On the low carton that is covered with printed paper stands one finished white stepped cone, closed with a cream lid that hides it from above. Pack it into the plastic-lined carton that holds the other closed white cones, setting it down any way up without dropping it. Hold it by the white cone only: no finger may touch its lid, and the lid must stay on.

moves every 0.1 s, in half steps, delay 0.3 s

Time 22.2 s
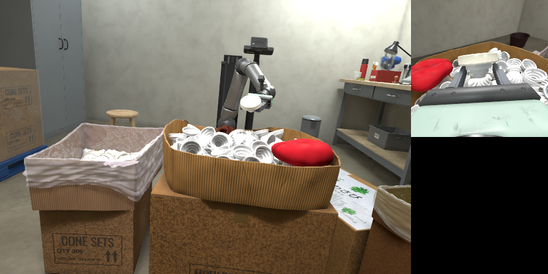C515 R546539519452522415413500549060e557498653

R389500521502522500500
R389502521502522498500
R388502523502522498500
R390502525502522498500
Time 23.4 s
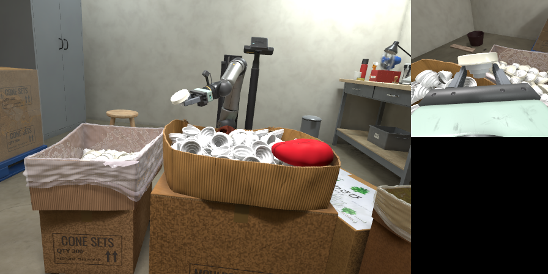C515 R475540534420528447445501584060e549498648

R461500514502508500500
R469502510500506500500
R484502505
hold
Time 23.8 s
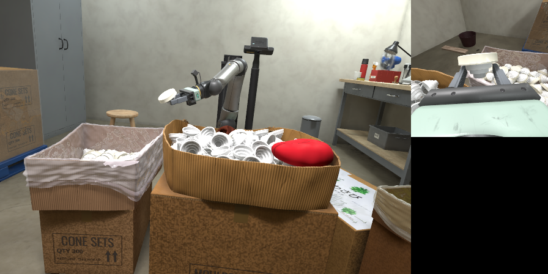C515 R463541538416529454452500588060e548499644

hold
R490500503500502500500
R480502507500506500500
R469504510500508502500
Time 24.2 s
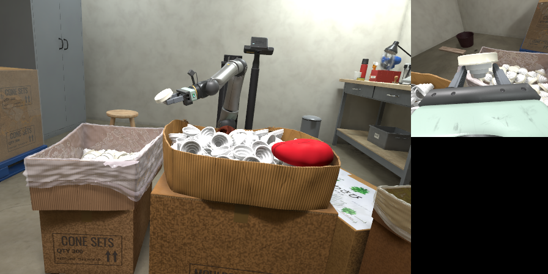C515 R460541539415529456454500589060e548500643

R463504512500510502500
R453506515500512502500
R447506519500512502500
R439508520500514502500
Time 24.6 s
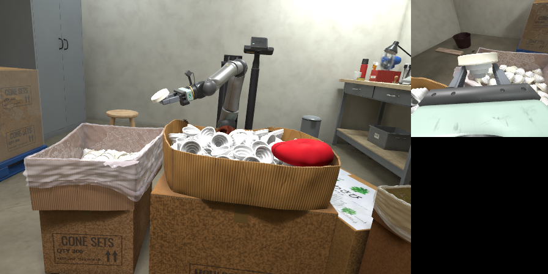C515 R454542541413528460458500591060e548500641

R433508522500518502500
R424512523500520502500
R416512527500520502500
R412514531500520502500
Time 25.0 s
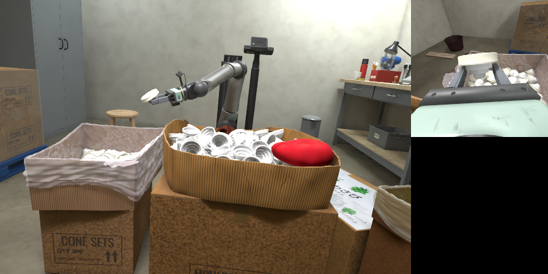C515 R442543545409527469468500595060e547503635

R410516531500522502500
R408518530500522504500
R410520531500522504500
R410522531500520502500
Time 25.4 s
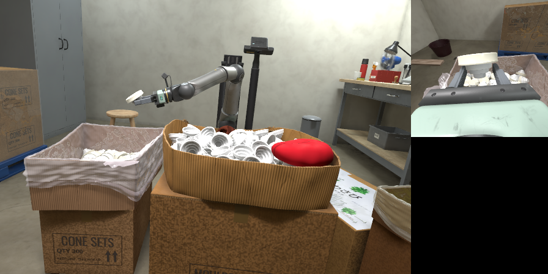C515 R423546551405526484483499599060e542508624

R410524529500518502500
R412528529500518502500
R414532527500518502500
R414534529500516500500
